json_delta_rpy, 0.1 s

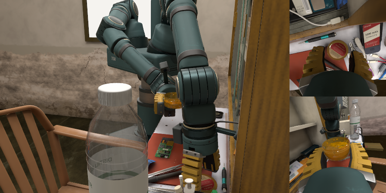R 424 536 129, 57 82 0, 82 -57 0, 53. L 486 680 30, -6 9 -99, 98 20 -4, 58. Camera 887 977 365, -60 -73 -31, -77 64 -1

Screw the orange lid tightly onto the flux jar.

{"right": {"grip": 0.49}, "left": {"position": {"x": -0.3, "y": -0.3, "z": -3.2}, "rotation": {"roll": 0.0, "pitch": 0.2, "yaw": 0.1}, "grip": 0.66}}
